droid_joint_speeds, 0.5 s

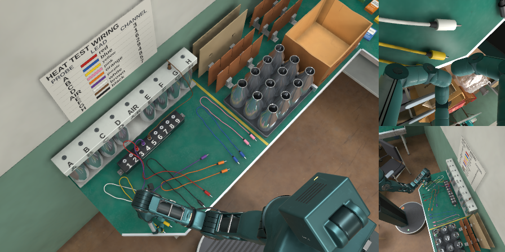R joints -23 21 89 -2 -104 -167, 394 152 41, -54 -9 -84, -83 -14 55, 14, tips 0 4 132, 19 11 137, -19 11 137. Torso joints 646. Base. Camera 190 252 1505, 24 -30 -92, -77 -64 1

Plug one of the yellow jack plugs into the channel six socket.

[0.00, 0.00, 0.00, 0.00, 0.00, 0.00, 0.79, 0.000, 0.040, -0.043, 0.000, 0.000, 0.000, 0.000, 0.000, 0.000, 0.000, 0.000, 0.000, 0.000]
